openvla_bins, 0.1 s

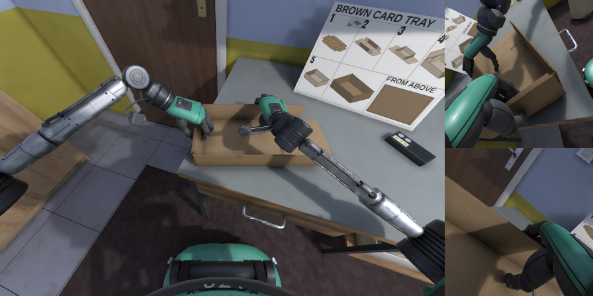R 127 -107 563, -5 12 99, -4 -99 12, 64, tips 16 11 124, 21 89 125, 4 90 125, -13 90 122, -28 94 108. L -78 -36 507, 5 56 83, -100 2 5, 16, tips 15 -34 123, 20 -64 125, 4 -65 124, -12 -63 121, -28 -63 110. Base. Head 0 44. Camera 1218, 0 -57 -82

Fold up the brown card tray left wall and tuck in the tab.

128 128 128 128 128 128 185 128 128 128 128 128 128 128 128 128 128 128 128 128 128 128 128 128 128 128 130 127 0 130 118 121 128 134 125 128 131 126 128 130 127 128 128 128 128 128 128 128 128
